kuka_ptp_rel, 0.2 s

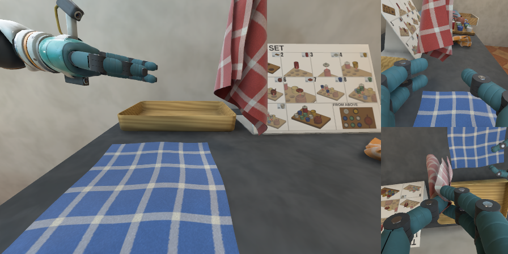R joints 160 54 -98 81 135 -101 -28, 446 -79 1207, 0 0 -100, 4 100 0, 0, tips 0 -4 145, 12 3 148, -12 2 146. L joints 48 68 -25 115 -40 47 -157, 437 82 977, 0 -98 -18, -100 -1 3, 40, tips 0 29 145, 12 -28 146, -12 -28 147. Torso joints 409. Base. Head 0 23. Camera 192 0 974, 92 0 -39, 0 -100 0

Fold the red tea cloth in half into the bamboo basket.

R: PTP_REL {A1 -1.57, A2 0.13, A3 1.94, A4 0.25, A5 -1.05, A6 -0.58, A7 8.90}
L: PTP_REL {A1 -0.27, A2 -0.22, A3 -0.17, A4 -0.17, A5 -0.08, A6 0.06, A7 -0.24}
L: GRIP(40.7)
SET_torso({t1 1.7})
